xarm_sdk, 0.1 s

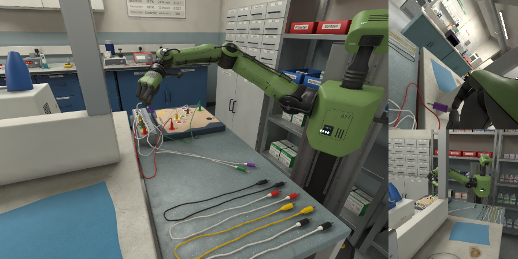R 568 -530 162, 42 -4 -91, 75 57 33, 0, tips 17 39 106, 19 55 107, 7 44 63, -10 42 56. Base. Camera 942 61 411, -66 -61 -45, -68 73 1
arm.set_servo_cartesian([568.2, -529.8, 162.2, 160.2, 15.7, 121.5])
arm.set_gripper_position(0)
arm.move_thumb(17.0, 38.8, 105.8)
arm.move_index(18.9, 54.6, 107.1)
arm.move_middle(6.5, 44.3, 63.2)
arm.move_ring(-10.2, 42.4, 55.7)
base.move(0.0, 0.0, 0.0)

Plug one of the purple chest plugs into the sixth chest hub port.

arm.set_servo_cartesian([559.5, -585.7, 163.5, 159.1, 22.7, 119.6])
arm.move_thumb(19.4, 51.2, 97.8)
arm.move_index(21.4, 43.0, 99.5)
arm.move_middle(6.5, 44.3, 63.1)
arm.move_ring(-10.2, 42.4, 55.6)
